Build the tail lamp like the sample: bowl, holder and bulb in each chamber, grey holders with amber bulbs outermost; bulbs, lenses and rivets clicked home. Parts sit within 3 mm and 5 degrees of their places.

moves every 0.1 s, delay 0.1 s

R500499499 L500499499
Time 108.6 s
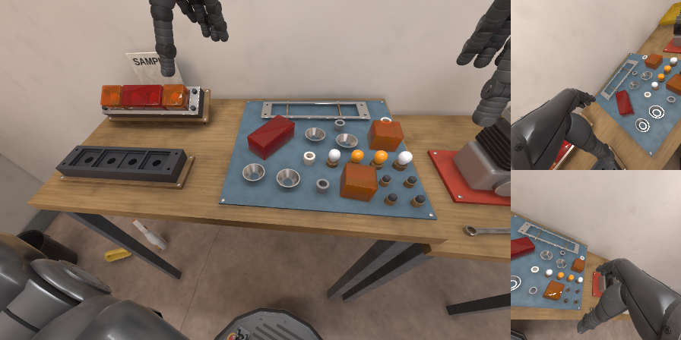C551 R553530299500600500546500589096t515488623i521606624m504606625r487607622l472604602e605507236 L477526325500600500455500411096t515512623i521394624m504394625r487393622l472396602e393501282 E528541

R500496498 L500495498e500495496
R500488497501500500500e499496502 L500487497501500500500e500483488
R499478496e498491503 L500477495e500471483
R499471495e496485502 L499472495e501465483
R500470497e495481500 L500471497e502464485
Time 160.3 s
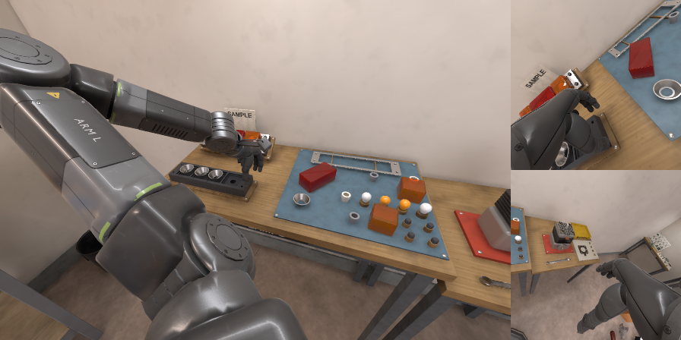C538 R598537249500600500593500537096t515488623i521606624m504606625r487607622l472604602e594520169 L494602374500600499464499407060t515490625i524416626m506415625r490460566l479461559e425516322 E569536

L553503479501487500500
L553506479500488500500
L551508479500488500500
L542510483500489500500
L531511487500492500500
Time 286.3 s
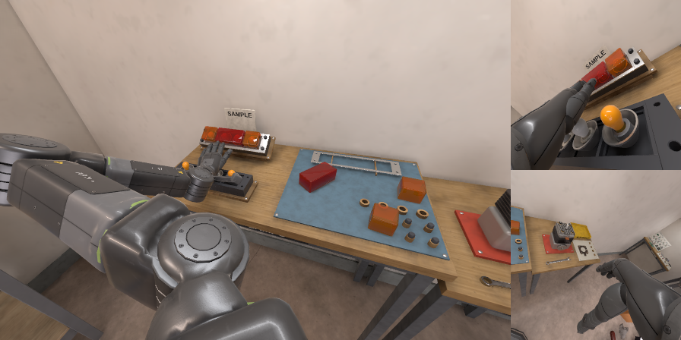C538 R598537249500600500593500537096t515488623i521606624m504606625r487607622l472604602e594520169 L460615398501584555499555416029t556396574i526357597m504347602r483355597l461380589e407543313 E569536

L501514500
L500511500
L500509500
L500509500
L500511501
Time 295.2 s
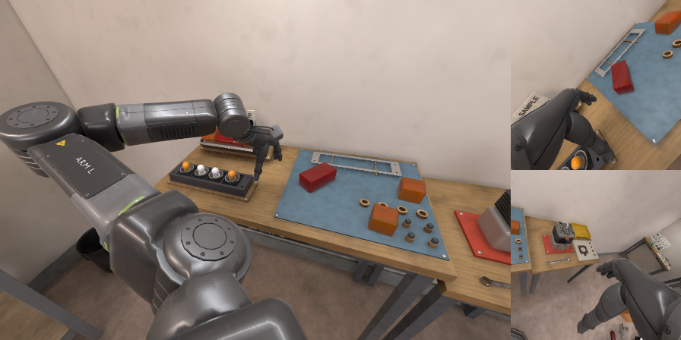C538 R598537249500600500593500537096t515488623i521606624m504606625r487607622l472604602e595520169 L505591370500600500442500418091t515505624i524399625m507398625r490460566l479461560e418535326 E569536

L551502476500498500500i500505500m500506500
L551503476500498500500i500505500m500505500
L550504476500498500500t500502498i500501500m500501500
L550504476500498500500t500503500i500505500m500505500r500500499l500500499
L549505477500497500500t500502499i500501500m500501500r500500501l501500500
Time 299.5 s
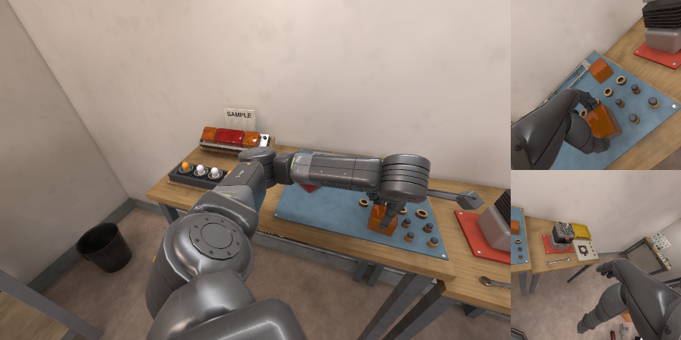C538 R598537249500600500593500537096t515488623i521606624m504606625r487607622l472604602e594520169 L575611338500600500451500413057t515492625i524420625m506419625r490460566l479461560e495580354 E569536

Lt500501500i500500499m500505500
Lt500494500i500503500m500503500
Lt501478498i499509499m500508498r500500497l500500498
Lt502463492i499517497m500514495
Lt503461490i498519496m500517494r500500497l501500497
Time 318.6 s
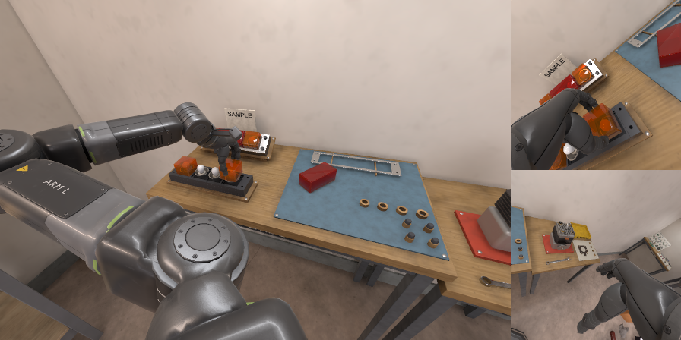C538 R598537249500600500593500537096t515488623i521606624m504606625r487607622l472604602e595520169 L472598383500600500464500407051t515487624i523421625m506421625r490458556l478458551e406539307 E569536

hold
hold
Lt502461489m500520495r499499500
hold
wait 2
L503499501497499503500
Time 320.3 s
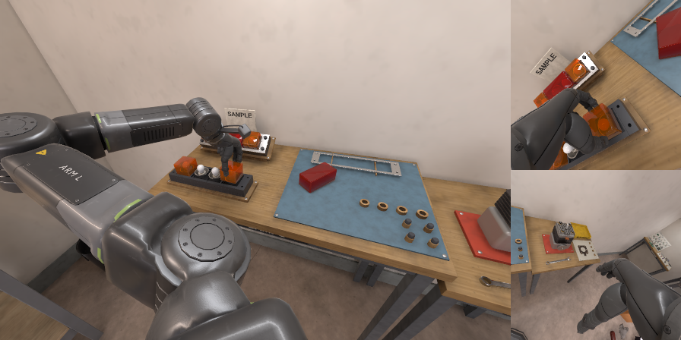C538 R598537249500600500593500537096t515488623i521606624m504606625r487607622l472604602e595520169 L472600384491599491465488407051t514487624i524421625m507420625r490457556l478458551e410536314 E569536

L502502499501500499500
L503501499
L503500498
L501500499499500496500
L498501501497500492500
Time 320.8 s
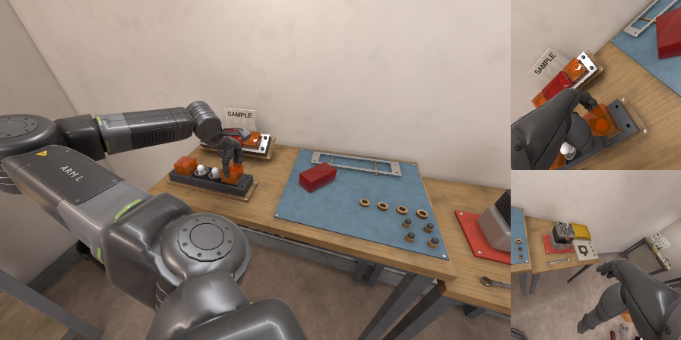C538 R598537249500600500593500537096t515488623i521606624m504606625r487607622l472604602e595520169 L473601383492599492465490407051t515487624i523421625m506421625r490457556l478458551e409537313 E569536

L498500503497500492500
L500500503
L501500501503499499500
L501501498507499499500
L500502496508500499500
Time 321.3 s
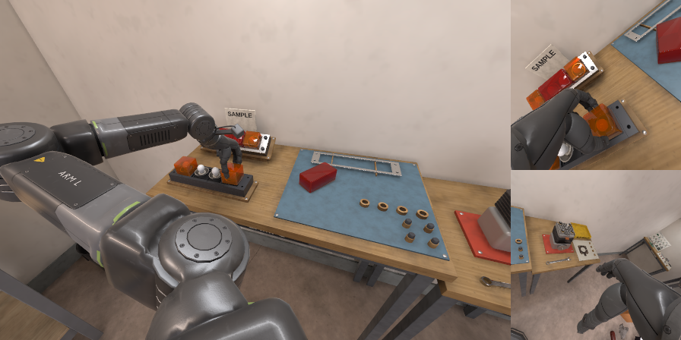C538 R598537249500600500593500537096t515488623i521606624m504606625r487607622l472604602e595520169 L472602384500600491465492407051t515488624i523422625m506422625r490457556l478458551e407539311 E569536

L500503496507500499500i498520496m499518495
L501507496
L501510497
L501514498500500500500
L500517498e499509501
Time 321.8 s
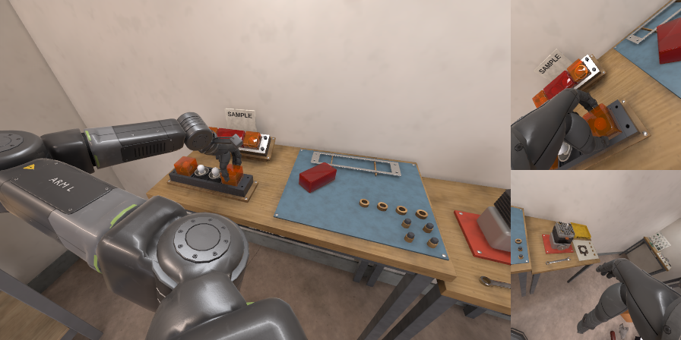C538 R598537249500600500593500537096t515488623i521606624m504606625r487607622l472604602e595520170 L472603384502600500465501406051t515488624i523422625m506422625r490457556l478458551e406540309 E569536

L500517498t504460489i499520496m500519494
hold
hold
L500511499t503469494i499515498m500515497
L500506499t501489499i500505499m500505499
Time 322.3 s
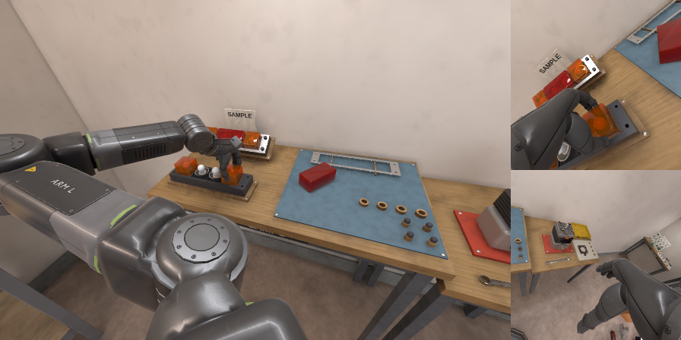C538 R599537249500600500593500537096t515488623i521606624m504606625r487607622l472604602e594520171 L472604384502600500465501406051t514488624i523421625m506421625r490457556l478458551e406541309 E569536

L500505499t500501500i500499500m500500501
L500503498t500501500i500499500m500499500
L500493498t500501500i500498500m500498500
L503479499t500501500
L518468499500495500500t500504500i500496500m500496500
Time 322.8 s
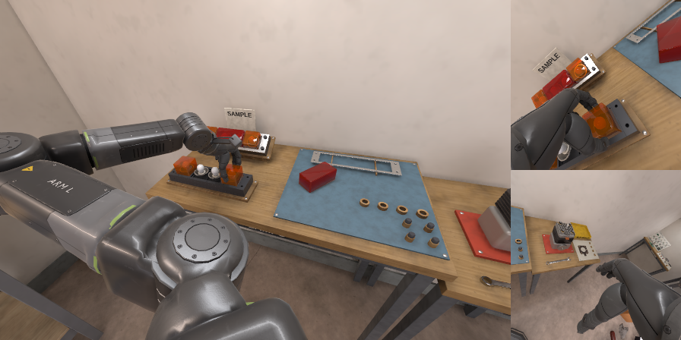C538 R598537249500600500593500537096t515488623i521606624m504606625r487607622l472604602e594520169 L472601383502600499465500406057t514491624i524418625m506418625r490457556l478458551e406539307 E569536

L535467499500489501500t500509500i500491500m500491500r500502504l500501501
L551475500500484501500t501507500i500493500m500493500r500501504l501502505e524491543
L559486502500481501500t501503500i500496500m500496500r500502507l500501504e534498556
L562494502500479500500t501499500l501502504e543505562
L562498501500479500500r500501505l501502503e552513563
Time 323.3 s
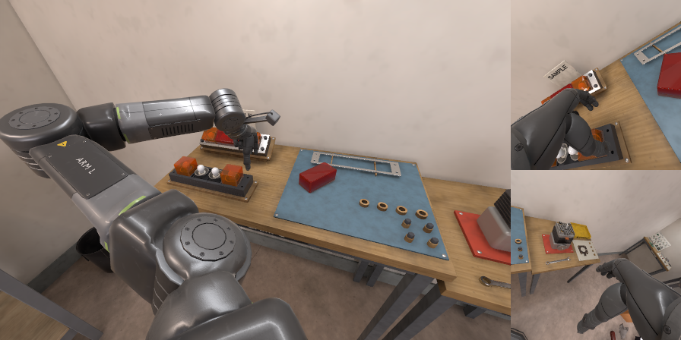C538 R599537249500600500593500537096t515488623i521606624m504606625r487607622l472604602e594520169 L495591384501600499491499400071t515497624i524411625m506411625r490460563l478460556e419536328 E569536

L562500500500479501500r500500502l501501503e560524562
L561503501500479501500r500500502e567535557
L560506501500479501500
L558509500500479500500t500499500l500500501
L550511499500482500500
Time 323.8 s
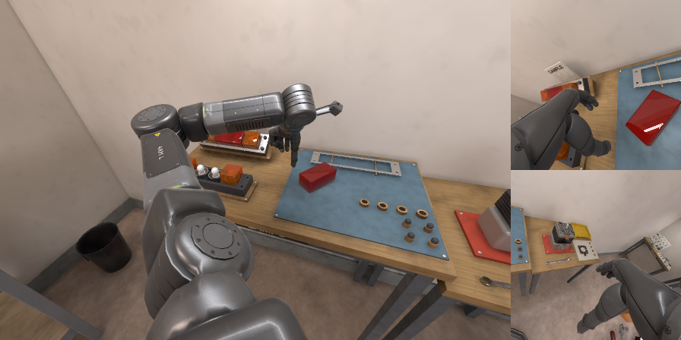C538 R598537249500600500593500537096t515488623i521606624m504606625r487607622l472604602e594520169 L524593385501600499527499404071t515497624i524410625m506411625r490460566l479461559e452554354 E569536

L539511498500486501500e556530514
L532511498500489501500e544511508
L529512499501489500500e538501505
L526517500501488500500e534500503
L520520500501490500500e527503501
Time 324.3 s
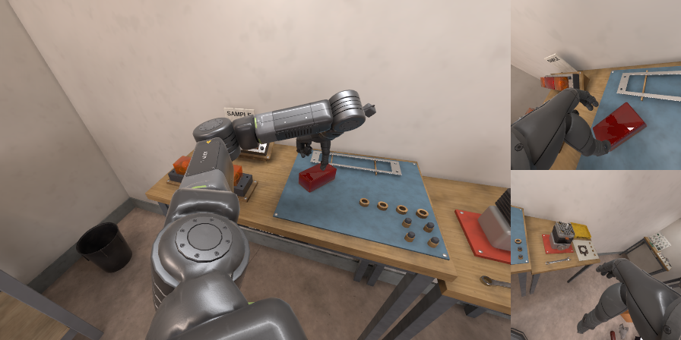C538 R598537249500600500593500537096t515488623i521606624m504606625r487607622l472604602e594520169 L541600385500600500548500412070t515496624i524410625m506411625r490460566l479461559e475562359 E569536

L510517499
L502511499
L499504498500500500500
L499500498
hold
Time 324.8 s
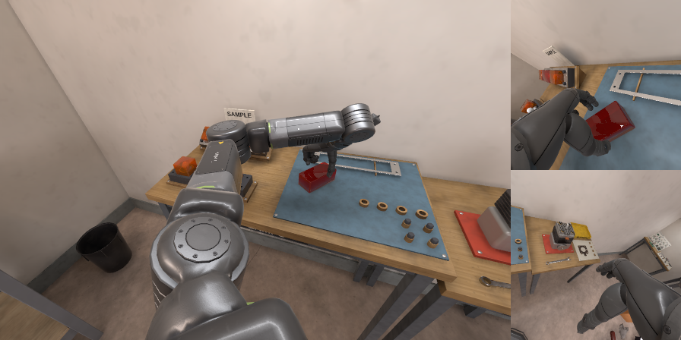C538 R598537249500600500593500537096t515488623i521606624m504606625r487607622l472604602e594520169 L543606385500600500552500414070t515496624i524410625m506411625r490460566l479461559e478563359 E569536

hold
hold
hold
L498498498
hold
hold
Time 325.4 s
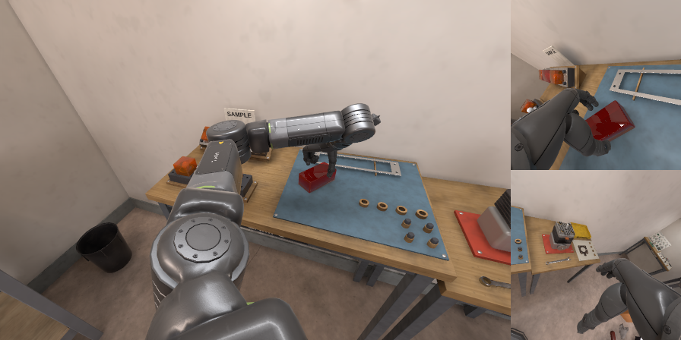C538 R598537249500600500593500537096t515488623i521606624m504606625r487607622l472604602e594520169 L543605385500600500551500414070t515496624i524410625m506411625r490460566l479461559e478563359 E569536

hold
L499505499
L498512499
L498513499500501500500
L499510499
L500505499
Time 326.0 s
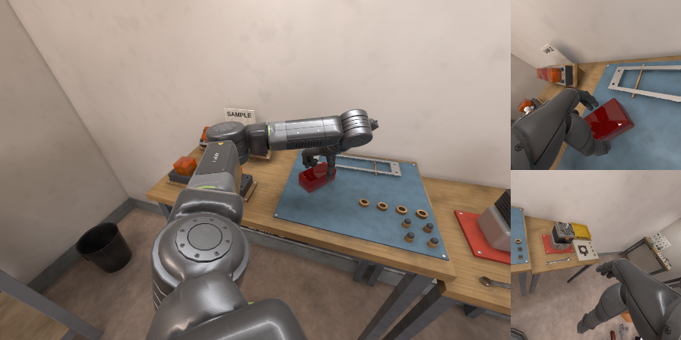C538 R598537249500600500593500537096t515488623i521606624m504606625r487607622l472604602e594520169 L543610385500600500551500414070t515496624i524410625m506411625r490460566l479461559e477564359 E569536

L500503499
hold
hold
hold
Lt500493500i500506500m500505500
hold
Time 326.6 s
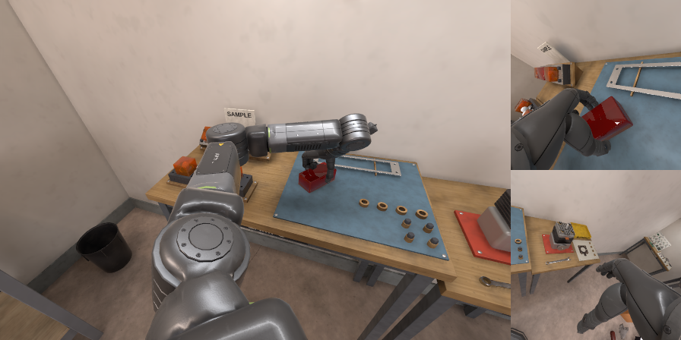C538 R598537249500600500593500537096t515488623i521606624m504606625r487607622l472604602e594520169 L543611385500600500551500414070t515496624i524411625m506411625r490460566l479461559e477565359 E569536

Lt500493500i500506500m500505500
Lt500494500i500506500m500505500
Li500505500m500505500
Lt499500500i500501500m500505500
Lt500493500i500503500m500502500
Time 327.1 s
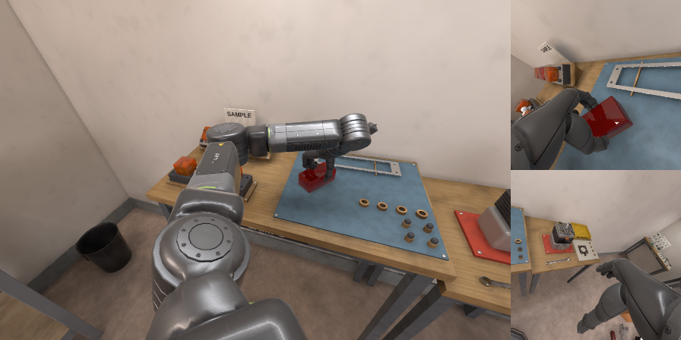C538 R598537249500600500593500537096t515488623i521606624m504606625r487607622l472604602e594520169 L543611385500600500551500414056t515489624i524418625m506419625r490460566l479461559e477565359 E569536

Lt501477497i499510499m500508498r500499498l500499498
Lt503463492i499517498m500515496r500500497l501500497
Lt503461489i498519497m499518495l501499497
L496493499t503461489i498521497m499520495r500500497l501499497
L491484499i498522496r500500497
L479475500l500500498
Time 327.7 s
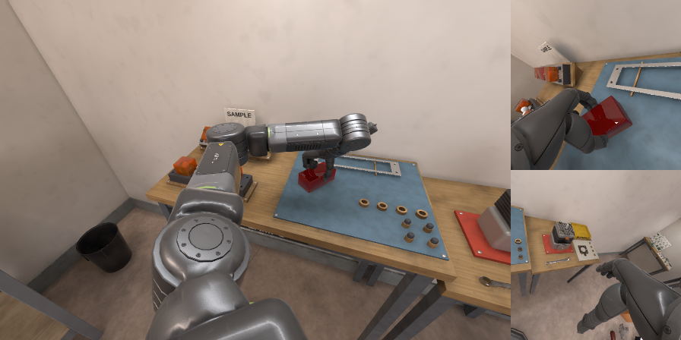C538 R598537249500600500593500537096t515488623i521606624m504606625r487607622l472604602e594520169 L542610385500600500551500414051t515486624i523419625m506419625r490460562l479460555e476564359 E569536

L465469501500502500500r500500497l500500498
L454467502500505500500
L449469502500510500500
L447472503500514500500r500499498l500499498
L446475503500515500500
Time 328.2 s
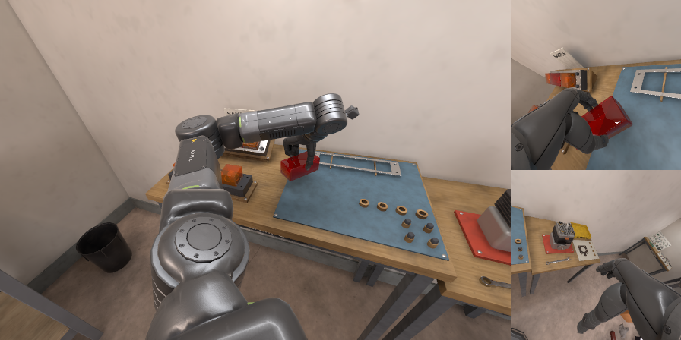C538 R598537249500600500593500537096t515488623i521606624m504606625r487607622l472604602e594520169 L523596386500600500542500409051t515486624i523419625m506419625r490460559l479460553e452555354 E569536

L446477503500515500500e438483470
L446478502500515500500t504461488r500499498l500499499e439487464
L445479502500516500500e441490458
L445481503500515500500e447493455
L444482503500515500500r500498499e453497453
